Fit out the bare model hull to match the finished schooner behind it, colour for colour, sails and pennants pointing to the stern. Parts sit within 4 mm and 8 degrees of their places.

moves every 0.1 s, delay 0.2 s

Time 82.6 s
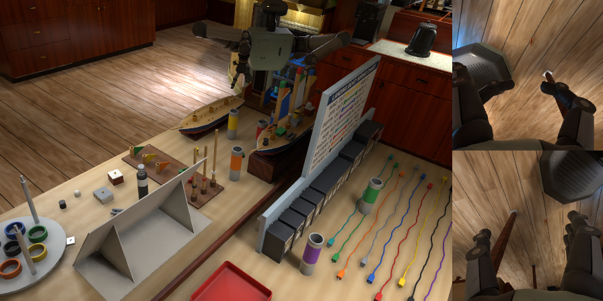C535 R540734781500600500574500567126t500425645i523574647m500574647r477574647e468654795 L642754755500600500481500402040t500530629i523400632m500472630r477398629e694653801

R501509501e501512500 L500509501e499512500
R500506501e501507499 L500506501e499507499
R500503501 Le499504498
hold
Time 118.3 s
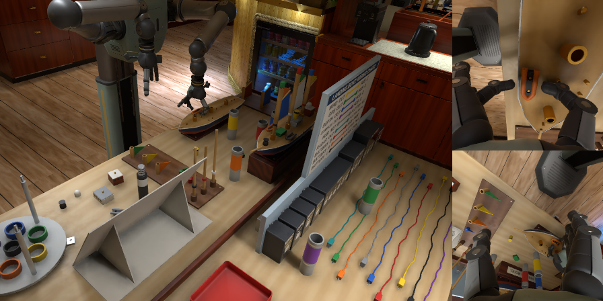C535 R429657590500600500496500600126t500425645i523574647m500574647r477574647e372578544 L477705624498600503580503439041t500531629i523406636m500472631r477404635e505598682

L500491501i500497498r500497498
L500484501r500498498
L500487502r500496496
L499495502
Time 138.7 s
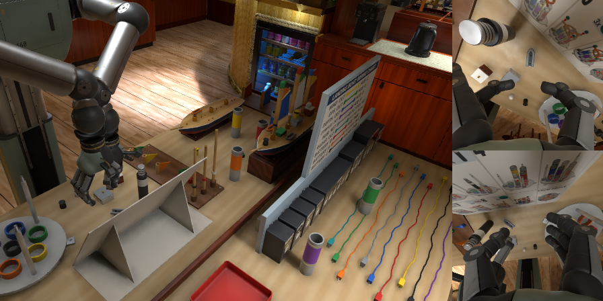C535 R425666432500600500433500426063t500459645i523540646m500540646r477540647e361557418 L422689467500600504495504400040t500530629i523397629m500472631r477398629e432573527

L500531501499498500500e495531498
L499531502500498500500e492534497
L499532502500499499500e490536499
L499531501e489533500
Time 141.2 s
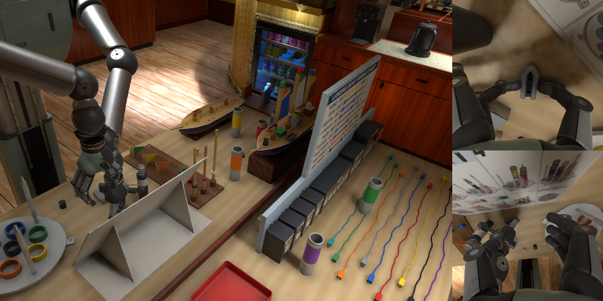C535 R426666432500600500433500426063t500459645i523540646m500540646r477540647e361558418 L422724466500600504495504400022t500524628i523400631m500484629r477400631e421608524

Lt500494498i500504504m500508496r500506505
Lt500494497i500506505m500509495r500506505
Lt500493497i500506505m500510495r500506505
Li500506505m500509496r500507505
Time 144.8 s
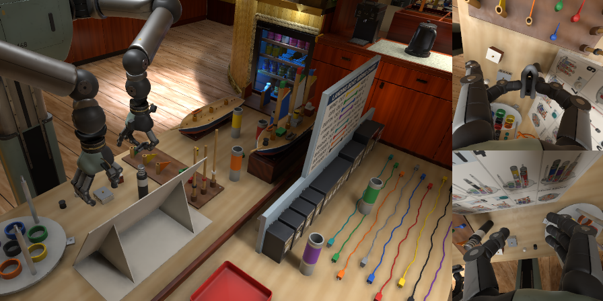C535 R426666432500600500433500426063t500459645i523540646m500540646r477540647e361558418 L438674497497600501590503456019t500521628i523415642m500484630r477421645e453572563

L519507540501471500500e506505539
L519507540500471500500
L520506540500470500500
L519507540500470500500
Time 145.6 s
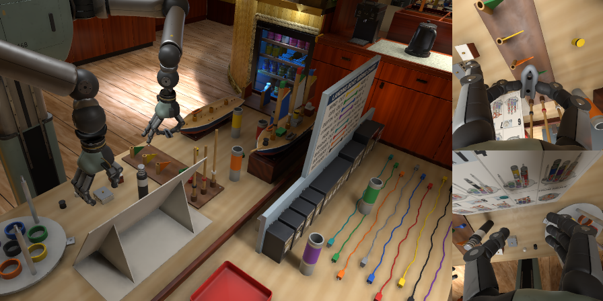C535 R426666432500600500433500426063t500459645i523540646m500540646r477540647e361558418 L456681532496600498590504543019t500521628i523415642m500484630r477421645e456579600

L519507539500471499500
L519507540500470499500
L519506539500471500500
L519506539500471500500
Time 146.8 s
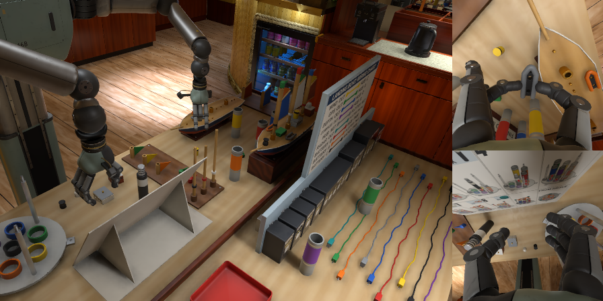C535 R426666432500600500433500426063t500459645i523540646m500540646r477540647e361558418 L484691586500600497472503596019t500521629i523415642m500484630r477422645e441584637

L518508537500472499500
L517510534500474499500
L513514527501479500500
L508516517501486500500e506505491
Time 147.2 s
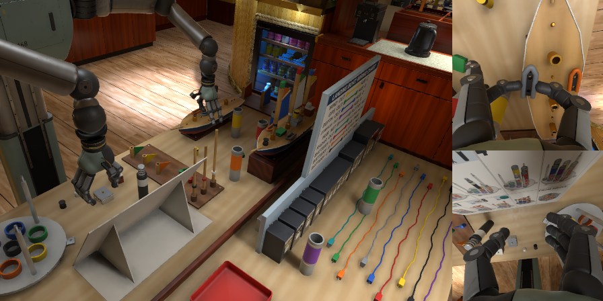C535 R426666432500600500433500426063t500459645i523540646m500540646r477540647e361558418 L493695603501600497434503575019t500521629i523415642m500484630r477422645e438585641

L503510508500493499500
hold
hold
hold
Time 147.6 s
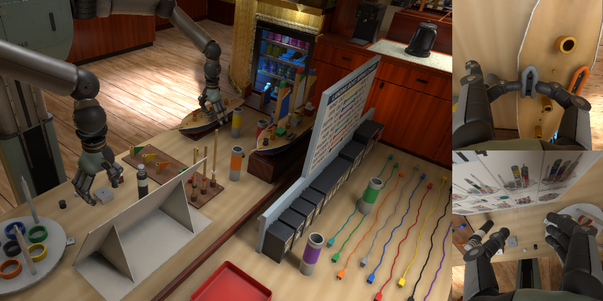C535 R426666432500600500433500426063t500459645i523540646m500540646r477540647e361558418 L496701609502600497421503562019t500521629i523415642m500484630r477422645e439587640

hold
hold
L499499498
L498499497
hold
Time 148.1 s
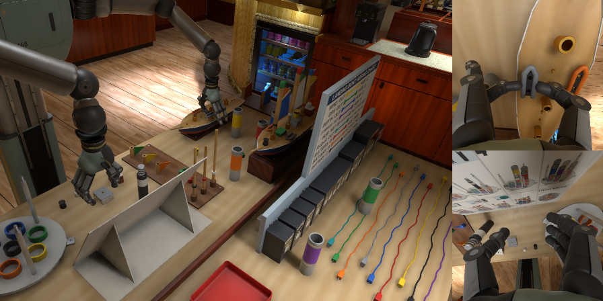C535 R426666432500600500433500426063t500459645i523540646m500540646r477540647e361558418 L496700609502600497421503562019t500521629i523415642m500484630r477422645e438587640

hold
hold
L499500499500500501500
L500502499
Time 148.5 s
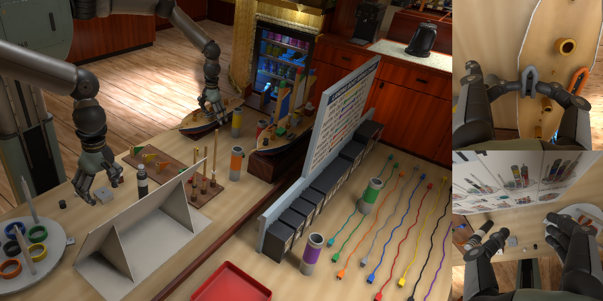C535 R426666432500600500433500426063t500459645i523540646m500540646r477540647e361558418 L496701609502600497421503562019t500521629i523415642m500484630r477422645e438587640

L500503499500499500500
L499502499
L499502499
L499502500
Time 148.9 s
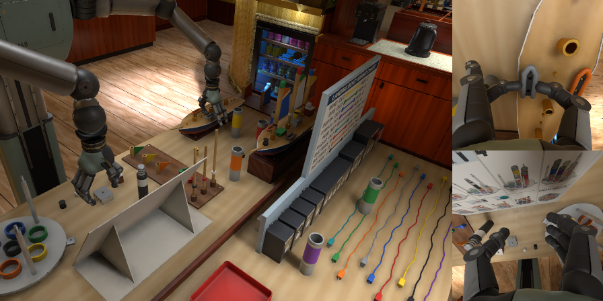C535 R426666432500600500433500426063t500459645i523540646m500540646r477540647e361558418 L496702608501600497421503561019t500521629i523415642m500484630r477422645e439588639

L500501501
L500501502
L499501501
L498502500
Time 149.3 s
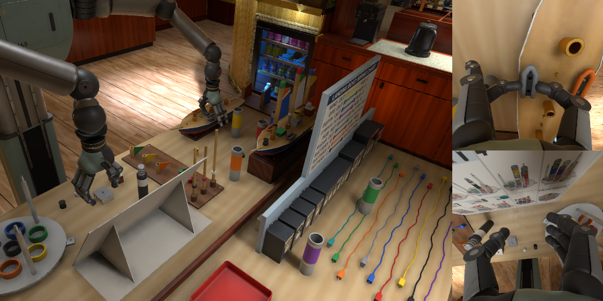C535 R426666432500600500433500426063t500459645i523540646m500540646r477540647e361558418 L497703609501600497421503561019t500521629i523415642m500484630r477422645e440588638

L498503499
L498503499
hold
hold
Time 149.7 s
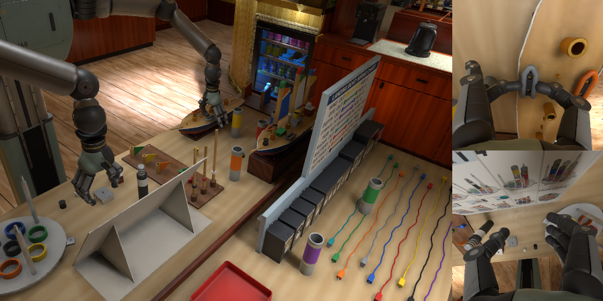C535 R426666432500600500433500426063t500459645i523540646m500540646r477540647e361558418 L497705608501600497421503561019t500521629i523415642m500484630r477422645e440589638

Lt500496498i500497498m500507496
Lt500499500i500499499m500503499
Lt500501500i500499500m500500501
Lm500499500
Lt500501500i500498499
Lt500502500m500499499
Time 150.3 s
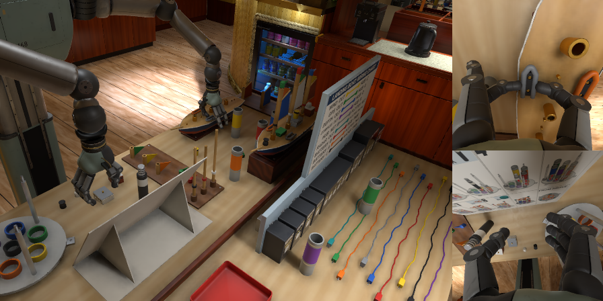C535 R426666432500600500433500426063t500459645i523540646m500540646r477540647e361558418 L497705608501600497421503561020t500521629i523416643m500484630r477422645e440589637

Lt500504500i500498499m500496500r500497499
Lt500508501i500493495m500491500r500490495
Lt500508500m500489500r500486492
Lt500505500i500488491m500492500r500484489
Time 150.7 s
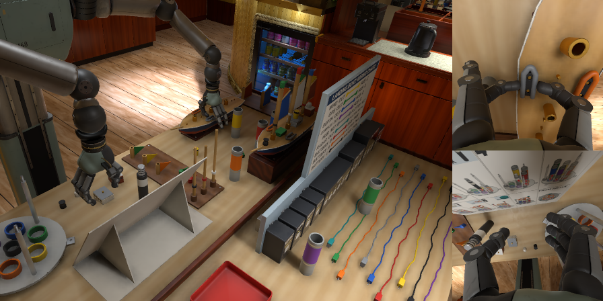C535 R426666432500600500433500426063t500459645i523540646m500540646r477540647e361558418 L497705608501600497421503561025t500524628i523414642m500481630r477421645e440589637

Lt500502500i500490493m500496501r500487491
Lr500490493
L499497500
L498490500i500494495r500496496
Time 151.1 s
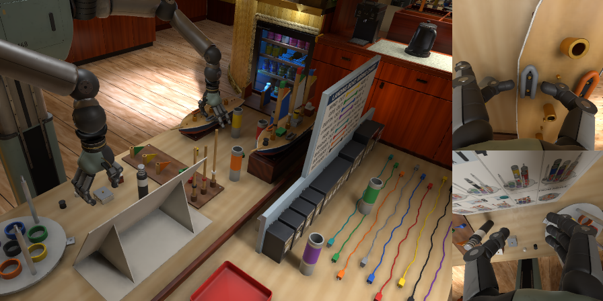C535 R426666432500600500433500426063t500459645i523540646m500540646r477540647e361558418 L497705608501600497421503561040t500530628i523404635m500472630r477404634e440589637

L498484500
L498488500r500498498
Li500498498
hold
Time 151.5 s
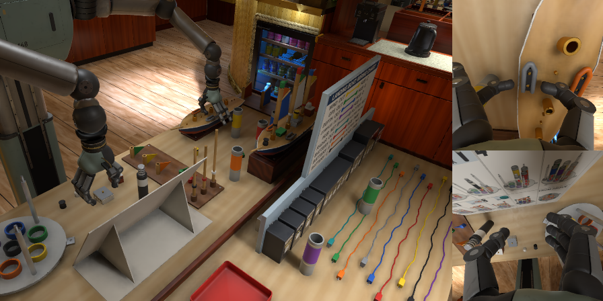C535 R426666432500600500433500426063t500459645i523540646m500540646r477540647e361558418 L497701609502600497421503561041t500530629i523399630m500472631r477399630e439588639

hold
L499489499i500498498
L499481499
L498485500
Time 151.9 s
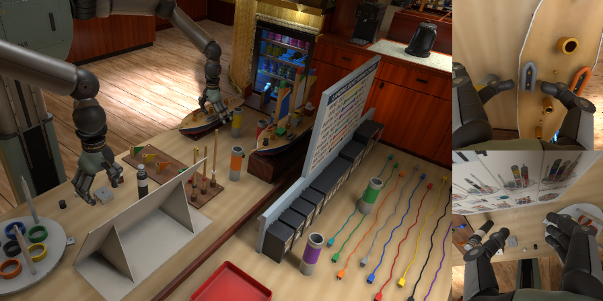C535 R426666432500600500433500426063t500459645i523540646m500540646r477540647e361558418 L496701609501600497421503561041t500530629i523399631m500472631r477398629e439588639

L498494500
hold
hold
hold
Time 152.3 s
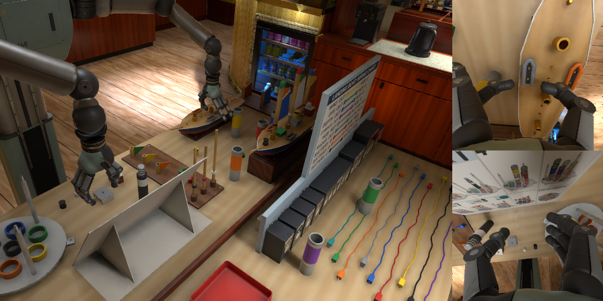C535 R426666432500600500433500426063t500459645i523540646m500540646r477540647e361558418 L496696609502600497421503561041t500530629i523399631m500472631r477398629e438586641

L498499500t500505506i500501501m500495505r500504503
Lt500517515i500510508m500481514r500513510
Lt500532517i500516511m500465516r500522515
Lt500539511i500521512m500461510r500524514
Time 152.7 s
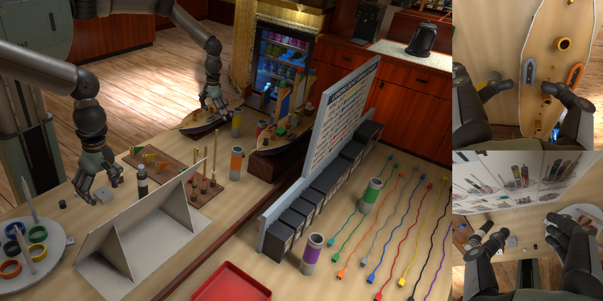C535 R426666432500600500433500426063t500459645i523540646m500540646r477540647e361558418 L497696609501600497421503561045t500532632i523400632m500469634r477399631e438586641

hold
Lt500519498i500512505
Lr500504502
Lt500504499m500499500
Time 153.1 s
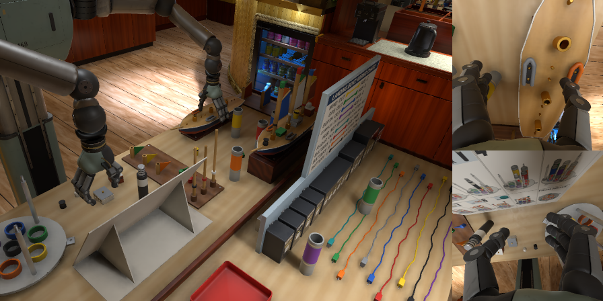C535 R426666432500600500433500426063t500459645i523540646m500540646r477540647e361558418 L497696609501600497421503561125t500571646i523421644m500428647r477423645e438586641

L498496499t500499500i500504501m500502500r500503501
L496484497t500494500i500506500m500505500r500506500
L493470493500501500500t500490500i500509500m500509500r500509500
L485466482500507500500t500489500i500510500m500510500r500510500
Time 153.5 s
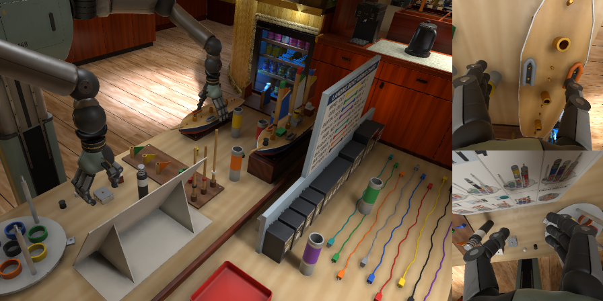C535 R426666432500600500433500426063t500459645i523540646m500540646r477540647e361558418 L496695608501600497421503561126t500575645i523426646m500426647r477426647e438586641

L476469470500513500500t500490500i500511500m500511500r500510500
L470481462500515501500t500492500i500511500m500511500r500511500
L467493458500516501500t500494500i500511500m500511500r500511500e507498492
L466502456500516501500t500494500i500511500m500511500r500511500e512499486
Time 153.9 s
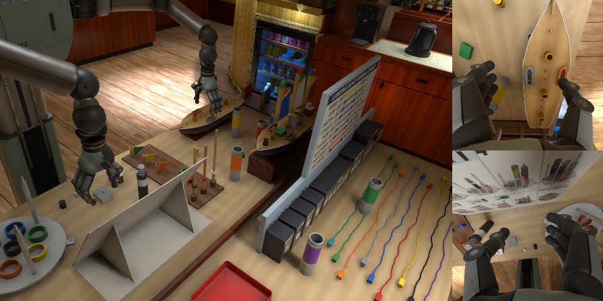C535 R426666432500600500433500426063t500459645i523540646m500540646r477540647e361558418 L489682599502600497429503571105t500562645i523440647m500440647r477439647e435582645

L466506457500516500500t500494500i500511500m500511500r500511500
L466508457500517500500t500493499i500512500m500511499r500511499
L466508457500516500500t500492499i500505500m500504500r500509500
L466508457500516500500t500491499i500505500m500504500r500504500
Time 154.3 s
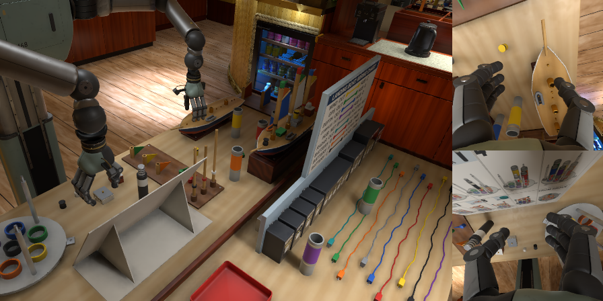C535 R426666432500600500433500426063t500459645i523540646m500540646r477540647e361558418 L475683580500600497449502586085t500556646i523453647m500453647r477452647e438582641

L465508457500516500500t500491500i500503500m500503500r500503500
L466508457500516500500t500501500i500501500m500501500r500501500e518506465
L466508457500517500500t500498500i500503500m500503500r500504500e518506460
L466508457500517500500t500501500i500501500m500501500r500501500e517507456
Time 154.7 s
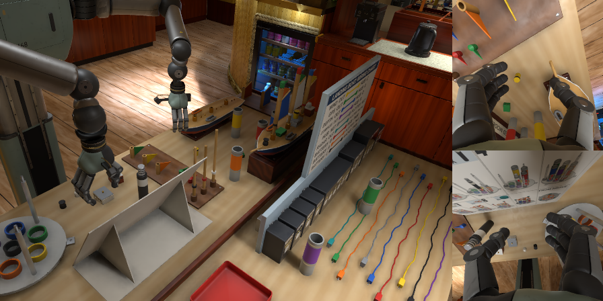C535 R426666432500600500433500426063t500459645i523540646m500540646r477540647e361558418 L461687561500600498471502596071t500547645i523459647m500458647r477459647e445585630

L466508458500516500500t500496500m500502500e514510455
L467507458500516500500t500495500m500501500
L466508458500516500500
L466509458500516500500t500499500i500501500m500501500r500501500
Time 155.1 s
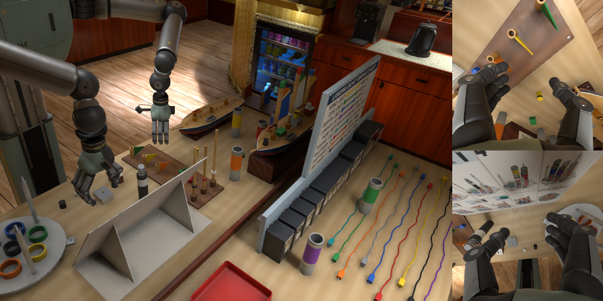C535 R426666432500600500433500426063t500459645i523540646m500540646r477540647e361558418 L447691542500600498496502600069t500547645i523460647m500459647r477460647e452588613

L467508457500516500500t500495500i500503500m500503500r500503500
L467509458500516500500t500499500i500501500m500501500r500499500e499509444
L467508459500516499500t500495500i500502500m500502500r500502500
L467508458500517499500t500499500i500499500m500499500r500498500
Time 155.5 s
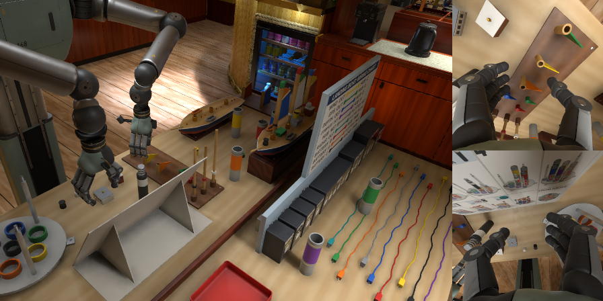C535 R426666432500600500433500426063t500459645i523540646m500540646r477540647e361558418 L432695523499600499520501598064t500543645i523461647m500461647r477462647e455594591

L466508458500517500500r500499500
L467509458500516500500
L467509458500516499500e480507449
L468510459499516499500e477506451
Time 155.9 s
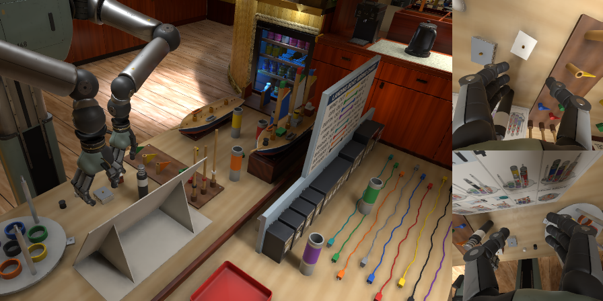C535 R426666432500600500433500426063t500459645i523540646m500540646r477540647e361558418 L418699504499600500544500590062t500541645i523461647m500461647r477461647e452598567

L471512463499515500500e476507457
L478515473500511500500
L485517483500507500500
L494511493
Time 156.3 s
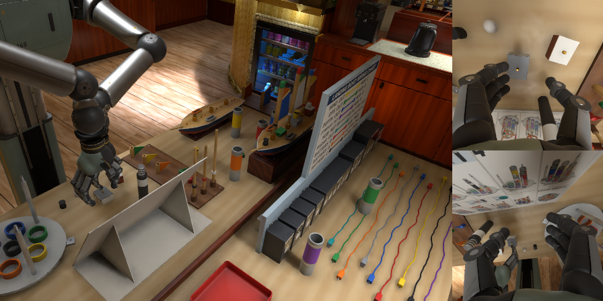C535 R425666432500600500433500426063t500459645i523540646m500540646r477540647e361558418 L405705487500600500564500577063t500541645i523461647m500461647r477460647e442601545

L499503500499501500500
hold
hold
L499499501
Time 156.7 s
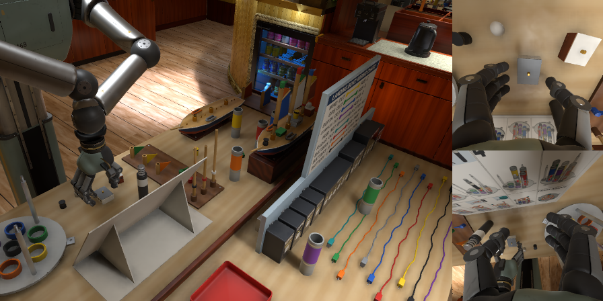C535 R426666432500600500433500426063t500459645i523540646m500540646r477540647e361558418 L403709484500600500567500574063t500541645i523460647m500461647r477460647e438604540

hold
hold
L500500503
hold
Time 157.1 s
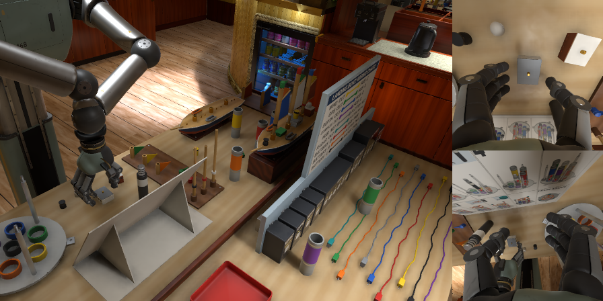C535 R425666432500600500433500426063t500459645i523540646m500540646r477540647e361558418 L402709484500600500567500574063t500541645i523460647m500461647r477460647e438604540

L500499502
hold
hold
L500510501
L500521500500499499500
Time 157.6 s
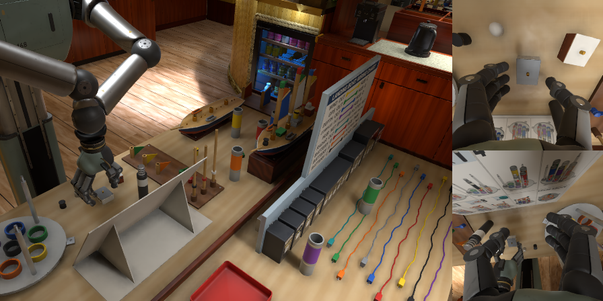C535 R426666432500600500433500426063t500459645i523540646m500540646r477540647e361558418 L403709484500600500567500574063t500541645i523460647m500461647r477460647e438604540

L500523501
L499517501
L500509501
hold
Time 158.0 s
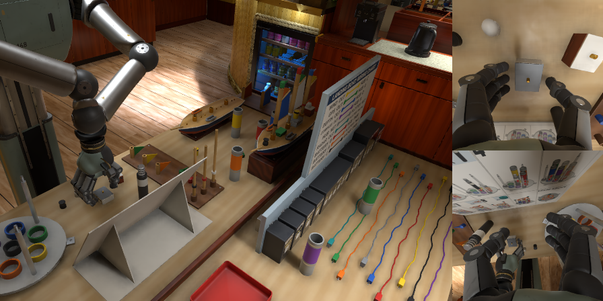C535 R426666432500600500433500426063t500459645i523540646m500540646r477540647e361558418 L403716484500600500566500575063t500541645i523460647m500461647r477460647e436608539

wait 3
Lt500498500i500502500m500502500r500502500
Lt500495500i500505500m500505500r500505500
Lt500491500i500509500m500509500r500509500
Lt500489500i500511500m500511500r500511500
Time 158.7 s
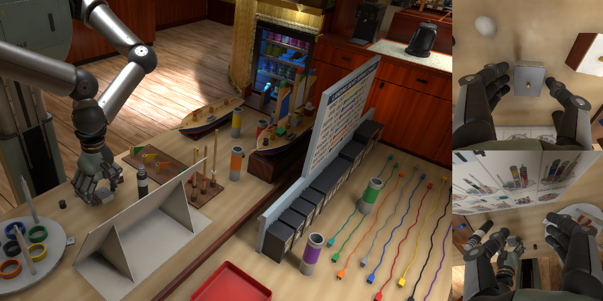C535 R426666432500600500433500426063t500459645i523540646m500540646r477540647e361558418 L403718484500600500566500575062t500541645i523461647m500461647r477461647e435610539

Lt500498500i500501500m500501500r500501500
Lt500495499i500502499m500502499r500502499
Lt500492498i500503499m500503499r500503499
Lt500488497i500507499m500507499r500507499
hold
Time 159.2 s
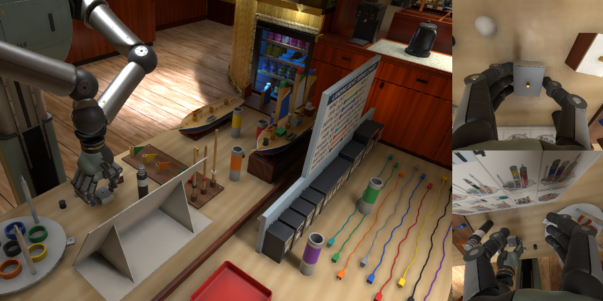C535 R426666432500600500433500426063t500459645i523540646m500540646r477540647e361558418 L403718484500600500566500575047t500533645i523468647m500468647r477468647e435610539

hold
Lt500490498i500506499m500506499r500506499
L499495502
L499490502
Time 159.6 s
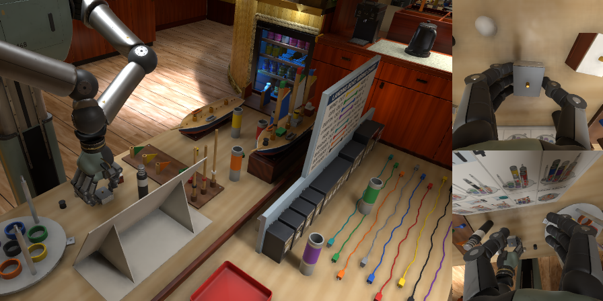C535 R426666432500600500433500426063t500459645i523540646m500540646r477540647e361558418 L403718484500600500566500575044t500531644i523470646m500470646r477470646e435610539

L500485501
L500482501
L499477501
L500473501
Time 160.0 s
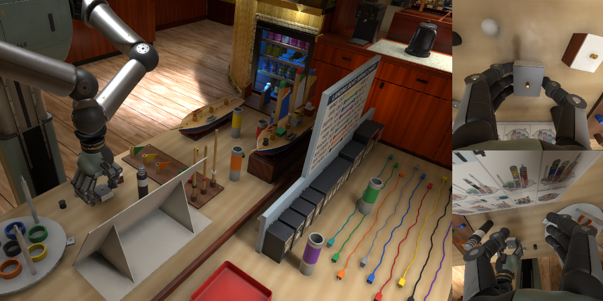C535 R426666432500600500433500426063t500459645i523540646m500540646r477540647e361558418 L403714484500600500566500575044t500531644i523470646m500470646r477470646e436608540

L500473501
L500477501e505485500
L499487502
L499495501
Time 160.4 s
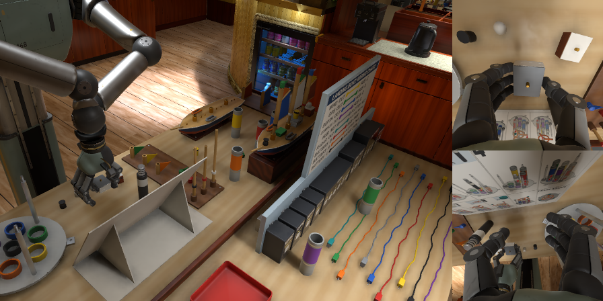C535 R426666432500600500433500426063t500459645i523540646m500540646r477540647e361558418 L403703484501600500566500575044t500531644i523470646m500470646r477470646e439603540

hold
L500499501
hold
hold
hold
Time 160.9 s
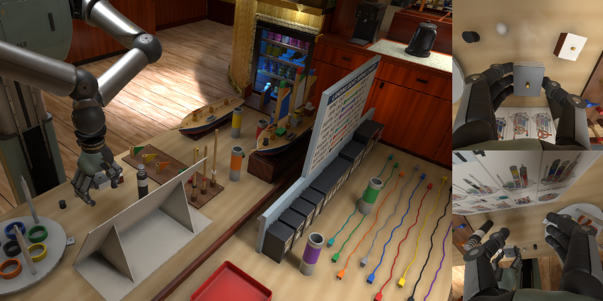C535 R426666432500600500433500426063t500459645i523540646m500540646r477540647e361558418 L403701484500600500566500575044t500531644i523470646m500470646r477470646e439600540

L500499502
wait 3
B498503500
B491512500
B483524500
